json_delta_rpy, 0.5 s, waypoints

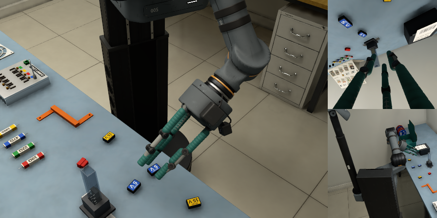R 610 -239 143, 12 -80 -59, 87 37 -32, 40. Base. Camera 1013 -406 705, -66 32 -68, 44 90 0

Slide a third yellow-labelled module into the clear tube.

{"arm": {"position": {"x": 44.4, "y": 55.6, "z": -71.3}, "rotation": {"roll": 32.3, "pitch": 3.8, "yaw": -8.2}}}
